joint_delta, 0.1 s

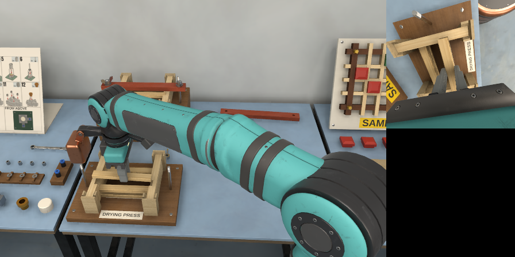R joints -40 -3 108 0 75 -42, 485 361 109, 0 0 -100, -99 13 0, 19. Camera -200 213 802, 78 -5 -63, -8 -100 -2

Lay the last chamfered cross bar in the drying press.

R501500503500496499492
